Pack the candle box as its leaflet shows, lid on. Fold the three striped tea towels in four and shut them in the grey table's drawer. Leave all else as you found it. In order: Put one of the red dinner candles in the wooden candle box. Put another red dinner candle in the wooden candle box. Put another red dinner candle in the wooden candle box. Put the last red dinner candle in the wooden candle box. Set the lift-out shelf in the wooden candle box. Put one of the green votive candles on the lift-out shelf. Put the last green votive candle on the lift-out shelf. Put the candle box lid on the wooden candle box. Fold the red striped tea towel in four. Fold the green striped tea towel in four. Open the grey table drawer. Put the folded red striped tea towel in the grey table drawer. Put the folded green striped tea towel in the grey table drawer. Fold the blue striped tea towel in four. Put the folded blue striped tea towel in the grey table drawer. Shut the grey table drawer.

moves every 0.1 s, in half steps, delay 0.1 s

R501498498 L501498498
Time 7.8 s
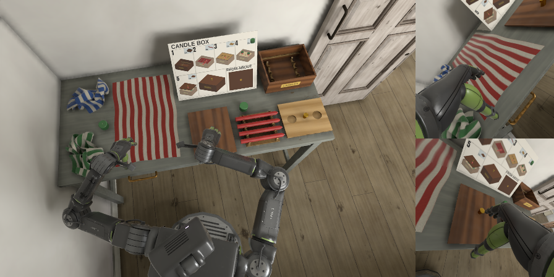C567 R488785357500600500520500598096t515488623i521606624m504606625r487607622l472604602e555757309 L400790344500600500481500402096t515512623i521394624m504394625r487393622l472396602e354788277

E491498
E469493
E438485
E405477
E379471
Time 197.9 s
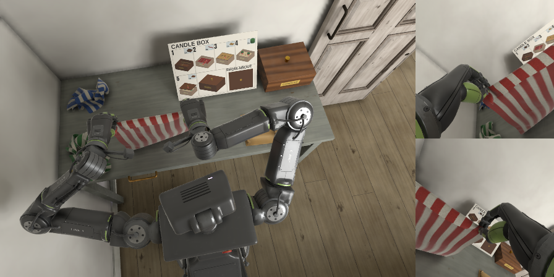C567 R475710360487588546475452584000t518542623i524557626m509555625r490543556l478542551e562685343 L411710347494588547510547413000t516452621i522442626m504449623r490457556l478459551e359719276

R558468506504500502500 L560466507504502500500
R560468507504500502500 L560466507
R560468507504500502500 L558468506504502502500e529458551
R559468505 L559468505
R552472504504500502500 L552472504504502500500
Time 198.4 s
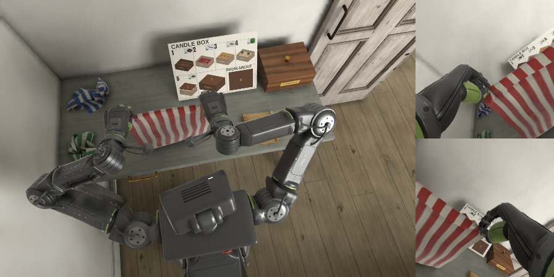C567 R491702362486586548476450583000t518542623i524557626m509555625r490543556l478542551e578689338 L427701350495586550508550414000t517452621i522442626m504449622r490457556l478459551e367708292

R546476504 L546476504
R532482502 L532482502502502501500
R519488501 L520488499502502501500
R506494500503500499500 L507494499
R501496498
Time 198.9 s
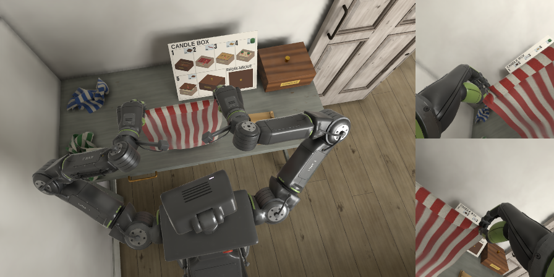C567 R500697364485586550476448582000t518542623i524557626m509555625r490543556l478542551e585691336 L437697352495585552507552415000t517452621i522441626m504450622r490457556l478459551e372703298

hold
hold
hold
hold
hold
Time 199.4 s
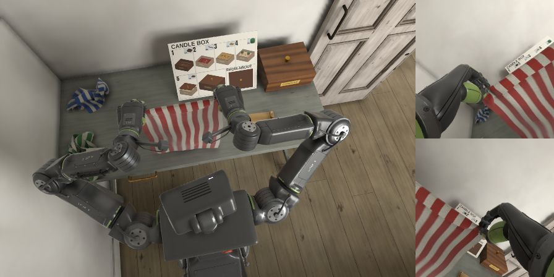C567 R500697364485585550475448582000t518542623i524557626m509555625r490543556l478542551e585691335 L436697352496585552507552415000t517452621i522442626m504450622r490457556l478459551e372703298

hold
hold
hold
hold
hold
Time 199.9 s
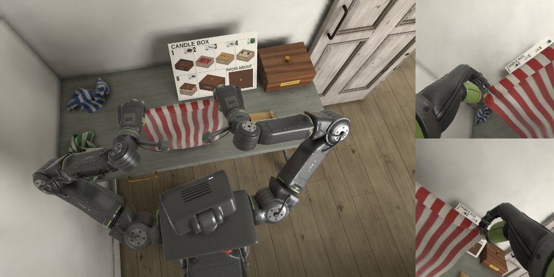C567 R500697364485585550475448582000t518542623i524557626m509555625r490543556l478542551e585691335 L436697352496585552507552415000t517452621i522442626m504450622r490457556l478459551e372703298

hold
hold
hold
hold
hold
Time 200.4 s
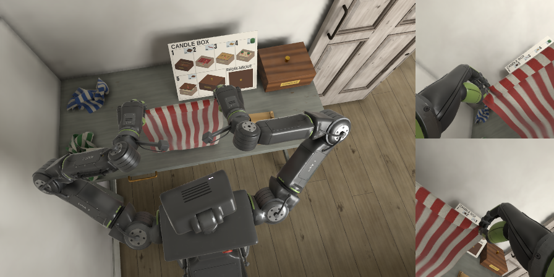C567 R500697364485585550475448582000t518542623i524557626m509555625r490543556l478542551e585691335 L436697352496585552507552415000t517452621i522442626m504450622r490457556l478459551e372703298

hold
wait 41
R502496496t502528486i497482493m496485492 L502494496t502478488i498519492m501508495
R503492493t501525488i497484493m496487493 L502490494t502481490i499517493m502507496
R503484488t500523490i497485494m496488494 L505486489t501483492i499516494m502506497
R503478486t500522491i496486495 L504480484t500485492i498515494m501505497
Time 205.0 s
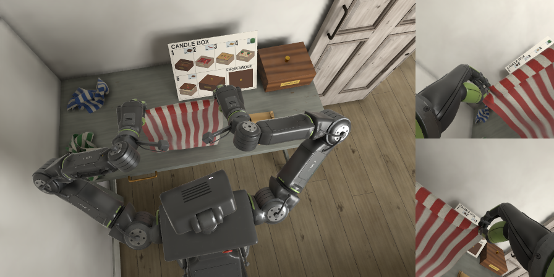C567 R500695363485585550476448582000t518542623i525557626m508556625r490543556l478542551e585690335 L437695351496585552507552415000t519453621i525442626m506449623r490457556l478459551e372702298

R502476484t500520491i496487495m497488494 L504474484t499485493i496514495
R503474482t500520492i496487495m497488494 L505474483t499486494m499506497e505476487
R505474483t500519492 L505476483m500505497e502472479
R504478484 L502478484t499487494e503478482
R503484488m499489495 L502484490i497514495m500505497e502488490
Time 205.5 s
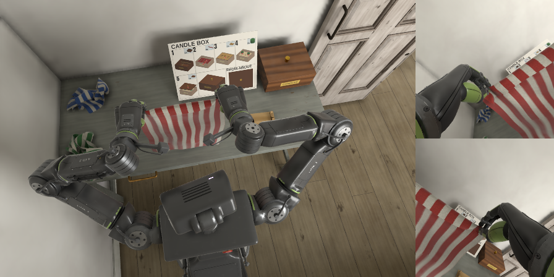C567 R501689359485585550475448582000t517542624i524557626m506555625r490543556l478542551e585687333 L438689347496585552507552415000t518453622i524442626m506449623r490457556l478459551e373696295

R502490494t501518492 L500490494
R501494498 L502494496i497513495
Lt499488494
hold
Rm500490495
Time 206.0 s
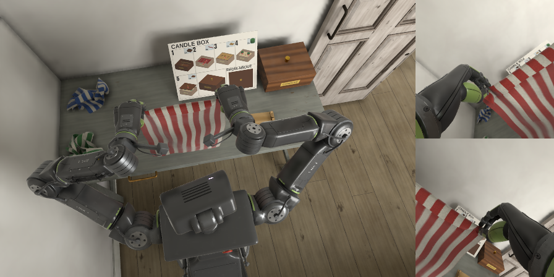C567 R501688358485585550475448582000t517542624i524557626m505555626r490543556l478542551e584687333 L438688346496585552507552415000t518453622i524442626m505449623r490457556l478459551e374695294

hold
hold
Lt499488495
hold
L499498497
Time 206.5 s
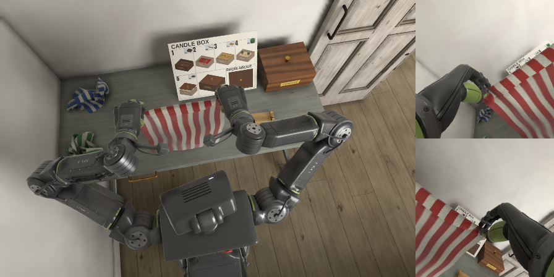C567 R501688358485585550475448582000t517542624i524557626m506555626r490543556l478542551e584687333 L438688346496585552507552415000t518453622i524442626m505449623r490457556l478459551e374695294

hold
R499498497
hold
Rt501518493
hold
